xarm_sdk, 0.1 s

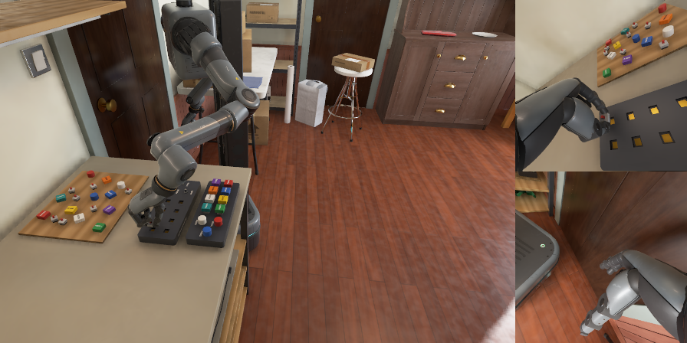R 28 -368 568, -25 1 -97, 97 0 -25, 96, tips 17 -13 122, 29 106 123, 6 107 125, -18 107 121. L 325 661 857, 1 1 -100, -99 17 0, 4, tips 16 -32 123, 25 -59 125, 6 -45 63, -13 -42 57. Base. Camera 271 1337 1468, -30 -76 -58, -93 36 1
right.set_servo_cartesian([28.0, -367.9, 568.4, -165.7, -0.4, 90.0])
right.set_gripper_position(850)
right.move_thumb(16.8, -12.7, 121.9)
right.move_index(29.1, 106.0, 123.5)
right.move_middle(5.6, 107.0, 124.6)
right.move_ring(-18.0, 106.8, 121.1)
left.set_servo_cartesian([324.7, 661.0, 856.5, -179.8, 0.4, -99.9])
left.set_gripper_position(35)
left.move_thumb(16.4, -31.7, 123.2)
left.move_index(24.6, -59.2, 124.7)
left.move_middle(5.6, -45.1, 62.9)
left.move_ring(-13.5, -41.7, 56.6)
base.move(0.0, 0.0, 0.0)

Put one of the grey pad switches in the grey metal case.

right.set_servo_cartesian([28.1, -367.9, 568.4, -165.7, -0.4, 90.0])
left.set_servo_cartesian([325.0, 659.7, 851.4, -179.7, 0.3, -100.0])
left.set_gripper_position(0)
left.move_thumb(18.7, -41.0, 120.9)
left.move_index(23.6, -49.8, 121.4)
left.move_middle(5.6, -45.1, 62.8)
left.move_ring(-13.2, -41.0, 57.1)
